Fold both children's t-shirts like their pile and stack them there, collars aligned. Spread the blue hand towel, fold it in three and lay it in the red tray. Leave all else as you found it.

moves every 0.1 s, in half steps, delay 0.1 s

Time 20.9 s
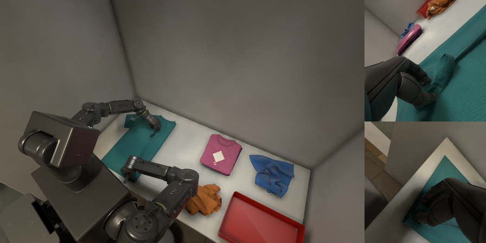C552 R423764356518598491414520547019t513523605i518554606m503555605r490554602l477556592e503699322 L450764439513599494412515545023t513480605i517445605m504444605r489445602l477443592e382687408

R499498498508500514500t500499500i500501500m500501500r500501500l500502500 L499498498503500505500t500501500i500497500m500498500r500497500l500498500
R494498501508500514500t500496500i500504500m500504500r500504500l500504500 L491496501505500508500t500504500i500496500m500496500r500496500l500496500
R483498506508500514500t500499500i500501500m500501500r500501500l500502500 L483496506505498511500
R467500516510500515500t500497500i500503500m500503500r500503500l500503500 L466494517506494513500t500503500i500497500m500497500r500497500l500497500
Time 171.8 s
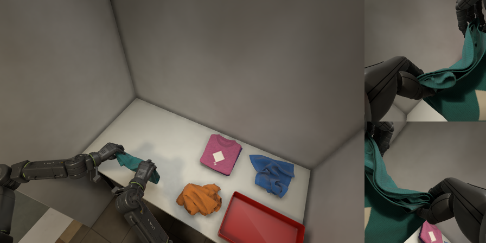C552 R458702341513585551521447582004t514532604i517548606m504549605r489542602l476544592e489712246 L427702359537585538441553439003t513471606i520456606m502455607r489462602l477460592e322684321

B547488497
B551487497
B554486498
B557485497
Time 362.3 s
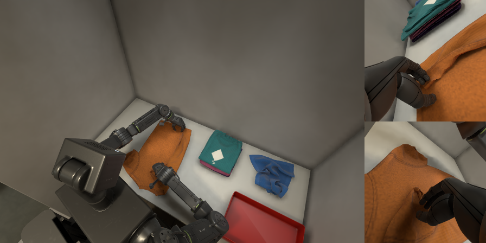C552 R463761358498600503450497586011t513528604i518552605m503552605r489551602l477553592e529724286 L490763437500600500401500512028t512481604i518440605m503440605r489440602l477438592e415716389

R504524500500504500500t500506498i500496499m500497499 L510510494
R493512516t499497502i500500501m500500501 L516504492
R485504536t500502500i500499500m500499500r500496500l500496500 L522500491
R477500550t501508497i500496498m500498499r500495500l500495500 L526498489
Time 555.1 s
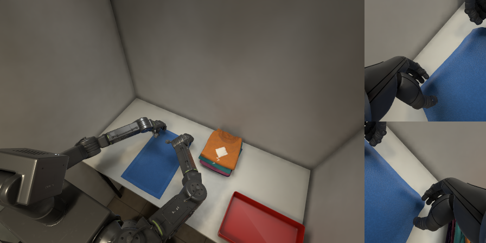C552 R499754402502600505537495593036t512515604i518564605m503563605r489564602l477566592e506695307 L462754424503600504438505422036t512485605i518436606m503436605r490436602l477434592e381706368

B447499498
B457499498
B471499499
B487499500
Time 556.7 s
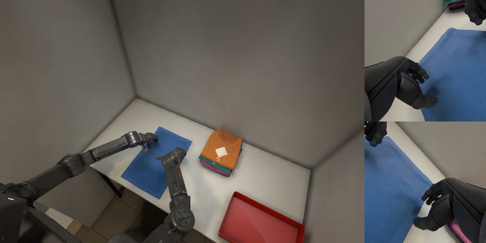C552 R489754381502600505537495593036t512515604i518564605m503563605r489564602l477566592e494695284 L452754403503600504438505422036t512485605i518436606m503436605r490436602l477434592e371705345

R488498477502498499500 L482498478
R475498452502496499500i500499500r500499500l500499500 L462498458502502499500t500499500i500501500m500501500r500501500l500501500
R456496419503494498500 L437496429503504498500
R444496398503494498500t500501500m500499500 L418496410502504496500t500498500
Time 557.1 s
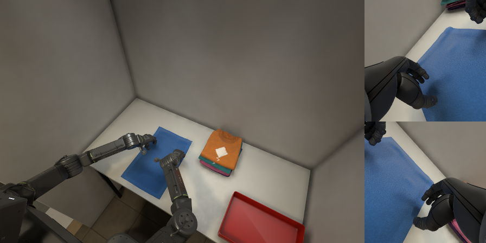C552 R487754377502600506536494593036t512515604i518564605m503563605r489564602l477566592e496696281 L449754400503600505437506422036t512485605i518436606m503437605r490436602l476434592e367707344

R438496390504492500500t500504500e542520424 L410496401502504496500t500499500i500501500
R440498393503492501500t500501500e535516428 L412498401
R446500399t500503500i500499500e529512437 L421500408502504499500
R452500408500494500500t500499500r500499500l500499500 L429500417500504500500m500501500r500501500l500501500
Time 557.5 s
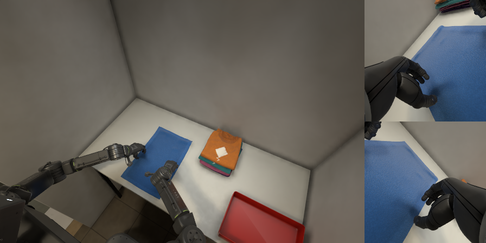C552 R477753359503600509532491594033t513517604i518563605m503563605r489563602l477565592e504700268 L434753384506600507436509424034t512484605i518437606m503437605r490437602l476435592e347713340

R455500417 L439500425
R461500426 L445500431
R464506435498498501500 L454504437e448494481
R469514444497498502500 L461512444497500502500e459494483
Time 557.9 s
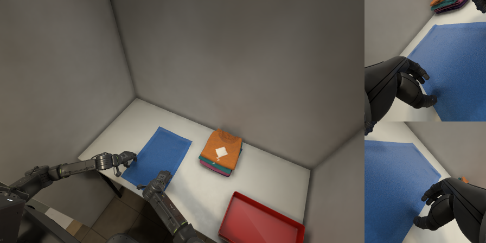C552 R470753345503600509530491595033t512517604i518562605m503563605r489563602l477564592e507702259 L424753371506600507435509425033t512484605i518437605m503438605r490438602l476435592e333714334

R475524452494500501500 L468524452495500503500
R478534457492500503500 L474534458493500504500
R483534468492500503500 L480534468494500506500
R488530477494500501500 L486528478496500505500
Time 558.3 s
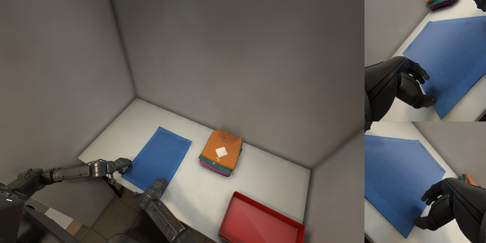C552 R466757338502600506530493595033t512517604i518562605m503563605r489563602l477564592e507705254 L419757364505600505435507425033t512484605i518437606m503438605r490438602l476435592e326714331

R494518487 L493518488
hold
L499502498498500501500
hold
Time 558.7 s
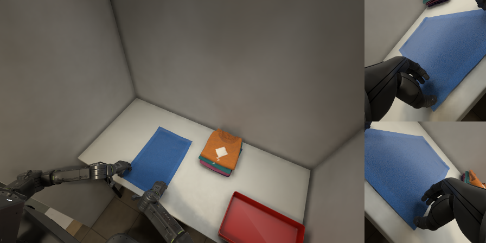C552 R464761335501600504530496595033t512517604i518562605m503563605r489563602l477564592e506706253 L417761361502600503435504424033t512484605i518437605m503438605r490438602l476435592e326715329

hold
hold
R499502498 L499502498
R499506498 L499506498
R499512498 L501512497
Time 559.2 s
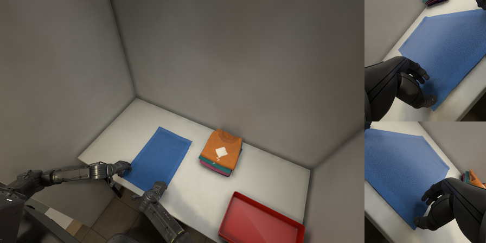C552 R464761335501600504530496595033t512517604i518562605m503563605r489563602l477564592e506706253 L417761361502600503435503424033t512484605i518437605m503438605r490438602l476435592e326715330

R499516498498500501500 L502516499
R498520497 L500520500
R500520496 L500520500
R500516496e499500503 L500516500
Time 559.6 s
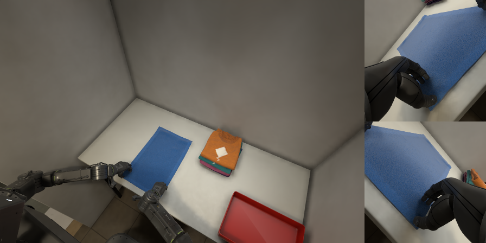C552 R464764335501600503530497595033t512517604i518562605m503563605r489563602l477564592e505707253 L417764361502600503435503424033t512484605i518437605m503438605r490438602l476435592e326716329

R500512496 L500512500
R499508498
L499504498498500501500
hold
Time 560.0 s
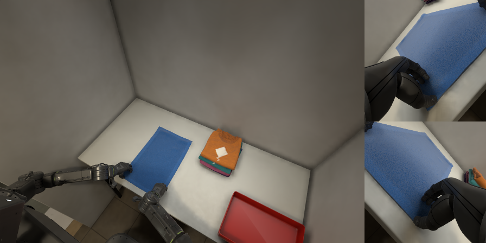C552 R464766334501600503530497595033t512517604i518562605m503563605r489563602l477564592e505707253 L417766361502600503435503424033t512484605i518438605m503438605r490438602l476435592e327716328

Ri500500501
Rt501499501 Li500501500
Lm500499500
Rt501502500i500498500m500499500r500496500l500496500 L502504499t500497500i500502500m500501500r500505500l500504500
R501504502t501508499i500495499m500497500r500493500l500493500 L504504502t501492499i500504499m500502500r500506500l501506500
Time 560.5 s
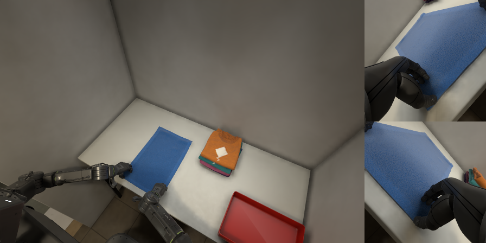C552 R464766335501600503530497595033t512517604i517562606m503562605r489563602l477564592e505707253 L417766361502600502435502424033t512484604i518438606m503438605r490438602l476435592e327716329

R503504505t502515497i500491498m500495499 L505502504t501486497i500508498m500504499
R504504507t502521494i500488497m500494499 L505502504t502479494i500511497m500506498r500503500l500504500
R501502506t502518494i500490497m500494498r500497500l500497500 L503502505t502482494i500510498m500506499r500503500l500503500
R500500504t501511496i500493498m500495499r500497500l500496500 L502500503t501488496i500508499m500505500r500503500l500504500
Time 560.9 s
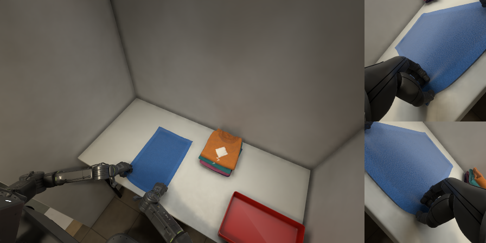C552 R464766335501600503530497595013t514530602i517554604m503557604r490556602l477558592e504707254 L418766362502600502435502424014t513471602i518445604m503443604r490444602l477441592e328716329

R500500504t500507498i500493499m500496500r500496500 L504500502i499506499m500504500r500503500l500504499
R502500503l500497500 L504500502t501494498i499506499m500503500r500503500l500504499
R501500506t500508497i499492498m500497500r500497500l500497500 L505500504t501492497i500507498m500504499r500504500l500503500
R501500506i499492498m500496500r500497500l500497500 L503500505i500508498l500503500
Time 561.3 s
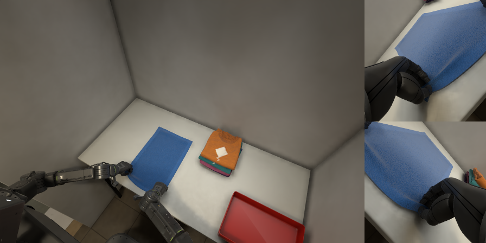C552 R465766336501600503530497595004t514535601i518551604m503553604r490552602l476554592e504707254 L419766363502600502435502424003t514464600i517449604m503448603r490447602l477447591e328717329

R501500506t501510496i500491497 L505500504t501491497m500503500r500503500
R503500505t501511496r500498500l500498500 L504500502t501490497i499508498l500502500
R502502503i500491497m501496499r500498500l500498500 L504500502t501489496i499509497m501503499r500502500
R501502506t500512496i499490497 L505500504t501489495i500510497m501504499r500502500l500502500
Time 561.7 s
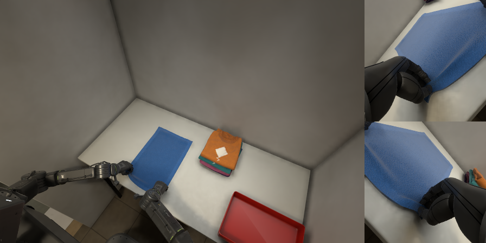C552 R465766338501600503530497595003t515535601i518550604m503551604r490549602l476551592e504707255 L419766364502600502435502424002t514464601i517449604m503450604r490451602l477449592e329717329

Rt500512495r500498500l501498500 Lt501488495i500511497l500502500
Ri499489497m500495499 Lm500504499
Rt501513494m500495498r500498500 Lm500504499r500501500l500501500
Ri500489496m500495498l500499500 L500502500t501487495i499511496m500505499r500502500l500502500
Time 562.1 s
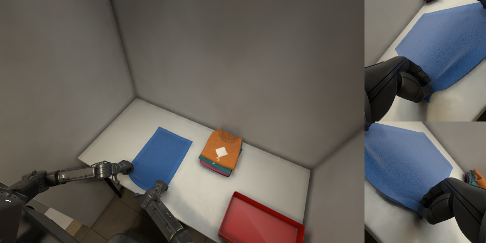C552 R465766338501600503530497595002t514535602i517550605m504550605r489547602l477548592e504707256 L420766364502600502435502424001t514464602i518450605m504451604r490453602l477452592e330717330

Rt501514494i500488496m500495498r500498500l500498500 Lt501486494i499512496
R502502499
Rm500494498 Lm500505498r500501500
Rt501515494
Rr500499500 Ll500501500
Li500513495
Rt501516493i499488495l500499500
Rr500498500
Ri500487495m500494497
hold
R502500499 L500498500
R500494500m501494498 L500492500502500499500
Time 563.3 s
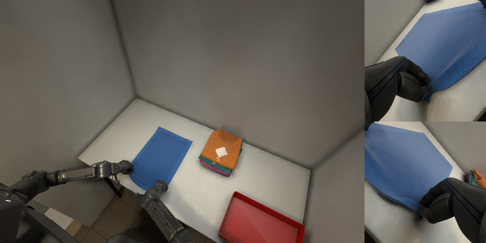C552 R465766339501600503530497595001t515535602i518550605m503549605r489544603l477545592e504707256 L420766364502600502435502424001t514464602i517450605m503452605r490456602l476454592e330717330

R501484502502500499500 L501482502
R502472503 L502472503503500498500t501485493
R503464505503500498500 L504464507503500498500
R505460508 L504460510503500498500
